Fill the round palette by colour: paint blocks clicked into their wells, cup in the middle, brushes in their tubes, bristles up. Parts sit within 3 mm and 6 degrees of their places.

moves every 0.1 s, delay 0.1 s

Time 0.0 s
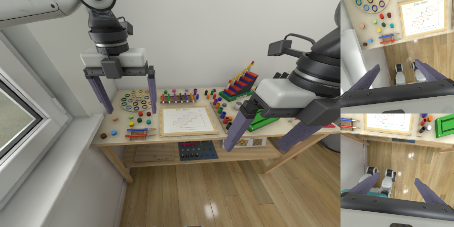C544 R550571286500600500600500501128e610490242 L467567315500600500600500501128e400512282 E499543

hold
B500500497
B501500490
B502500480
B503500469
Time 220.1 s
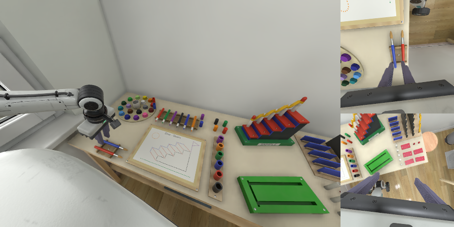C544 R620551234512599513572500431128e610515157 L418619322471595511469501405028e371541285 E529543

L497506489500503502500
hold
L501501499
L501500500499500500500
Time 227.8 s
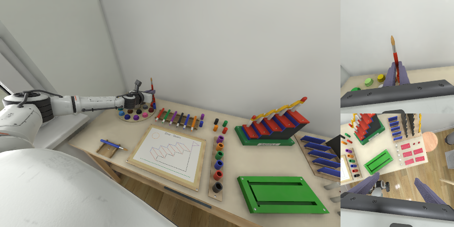C544 R620551234512599513572500431128e610516157 L467611417530534589595500468011e394560311 E529543

L500516500
L500514500
L500511500
L500507500
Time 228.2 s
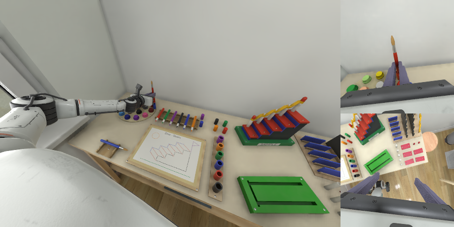C544 R620551234512598513572500431128e610516157 L467617417530534589595499468011e396563311 E529543

hold
hold
L500502500500500500517
hold
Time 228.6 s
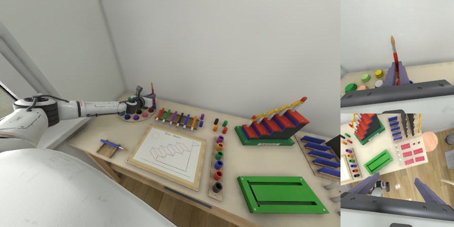C544 R620551234512598513572500431128e610516157 L467619417530534589595500468011e396564311 E529543

hold
hold
hold
hold
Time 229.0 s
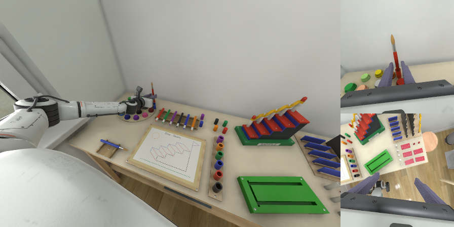C544 R620551234512599513572500431128e610515157 L467620417530534589595500468028e397565311 E529543

L498497496
L496495489
L492494479499497501500
L487494469497492501500
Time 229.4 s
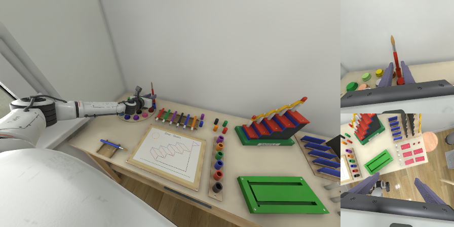C544 R620551234512599513572500431128e610515157 L466618414530534589595500468028e395564310 E529543

L483496463495488501500
L480498461493485501500e490489494
L480500462492483501500e496493498
L481502465492482501500e500498501
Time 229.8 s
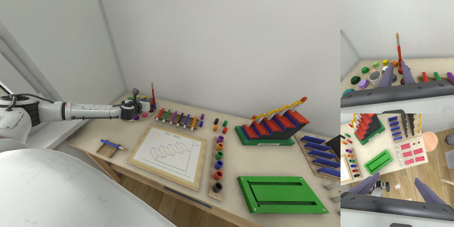C544 R620551234512599513572500431128e610515157 L459616399514541590599499485028e389559306 E529543

L482502468492482501500
L484502470492482500500
L485501471493482499500
L485501472493482499500
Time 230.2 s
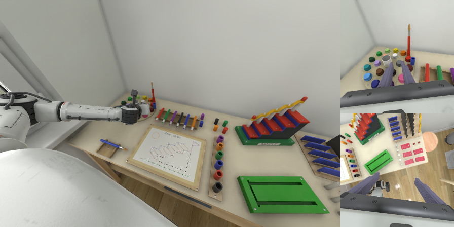C544 R620551234512599513572500431128e610515157 L451617384490551585599500511028e389559307 E529543

L485501473493482498500
L486501473493482498500
L486502473493482497500
L486501474493482497500
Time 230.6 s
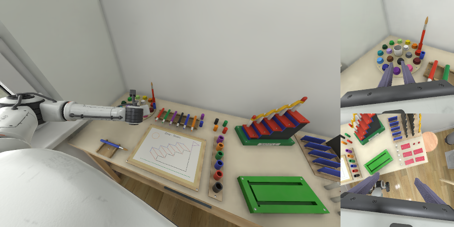C544 R620551234512599513572500431128e610515157 L445617372470561574593500537028e392561309 E529543

L485501473493482497500e504499504
L485501473493483496500
L485501473494483495500
L484501472494482495500
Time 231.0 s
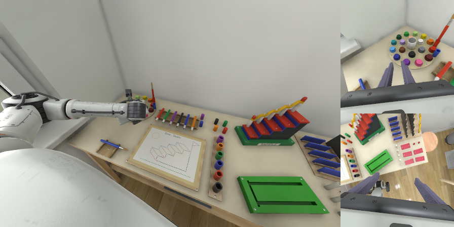C544 R620551234512599513572500431128e610515157 L438618360457570557580500561028e394561310 E529543

L484501471495482495500
L484501469495483495500
L483501467495483495500
L481501465496482494500
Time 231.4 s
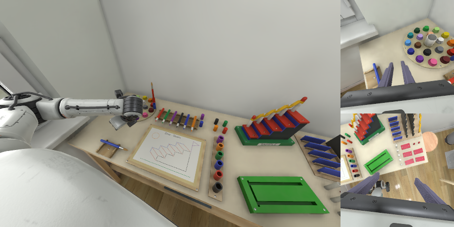C544 R620551234512599513572500431128e610515157 L431618347450577539561499579028e391560308 E529543

L481502465496484494500
L482503467497487495500
L486504474498490497500
L492506485499494498500
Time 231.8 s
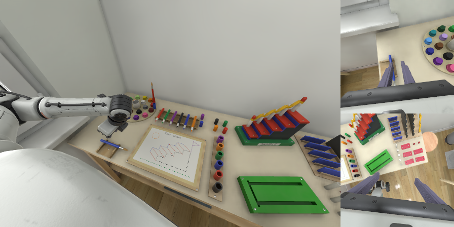C544 R620551234512599513572500431128e610515157 L423619331450583523540499592028e384555302 E529543

L496506494499497499500
L499503498
hold
hold
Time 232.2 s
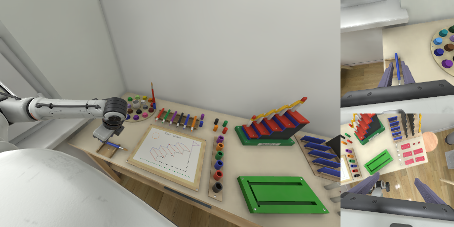C544 R620551234512599513572500431128e610515157 L421621327450585518535500594028e382553300 E529543

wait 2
L499509500
L499518499
L499522499
L500523499
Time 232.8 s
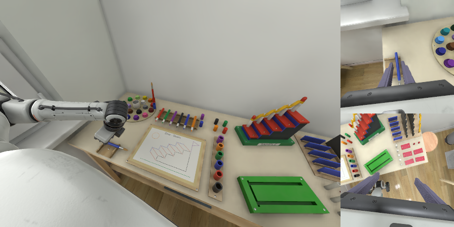C544 R620551234512599513572500431128e610515157 L421625327450585518535500594028e382554300 E529543

L500519499
L500512500
L500506500
hold
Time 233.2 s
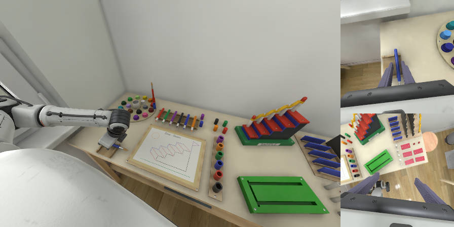C544 R620551234512599513572500431128e610515157 L420633327450585518535500594028e383557300 E529543

hold
hold
hold
L500500500500500500472
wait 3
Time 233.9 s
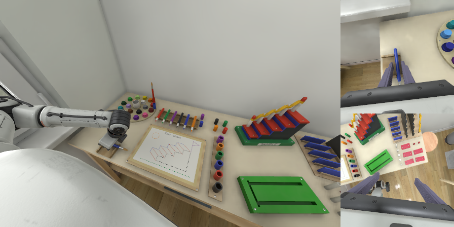C544 R620551234512599513572500431128e610515157 L420633327450585518535500594028e383557300 E529543

hold
hold
L500496500
L500488501
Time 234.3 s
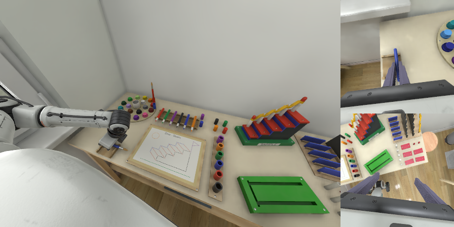C544 R620551234512599513572500431128e610515157 L420633327450585518535500594011e383557300 E529543

L502478502499499497500
L504468505498497493500
L508466511496495490500
L513470520495493487500
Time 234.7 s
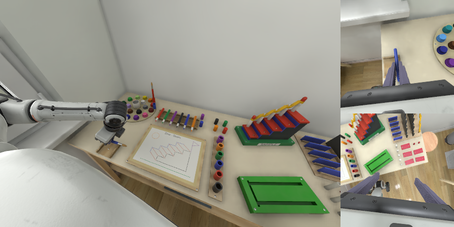C544 R620551234512599513572500431128e610515157 L421624328454587516533499594011e380552299 E529543

L517477526496492485500
L518484527497492484500
L518490527497493484500
L518493526497493484500
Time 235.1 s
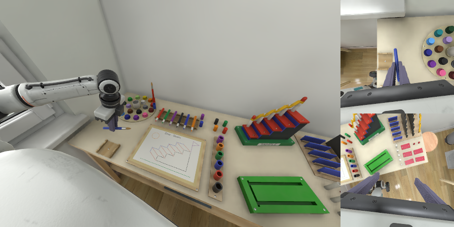C544 R620551234512599513572500431128e610515157 L428613338473596506522500598011e380549298 E529543

L518496525498493484500
L517497525499492484500e501498502
L516497524499492484500e501497502
L516497524499493484500
